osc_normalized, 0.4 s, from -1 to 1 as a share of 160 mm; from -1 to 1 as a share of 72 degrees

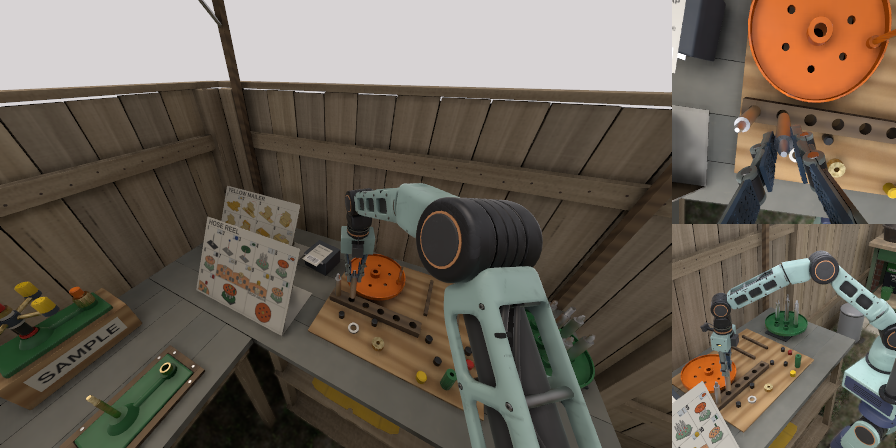R 425 469 163, 0 1 -100, 60 -80 -1, 20. Base. Camera -12 191 727, 64 52 -57, 63 -77 0

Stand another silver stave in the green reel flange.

[0.200, -0.386, 0.274, -0.002, 0.000, -0.049, 1.00, 0.000, 0.000, 0.000]
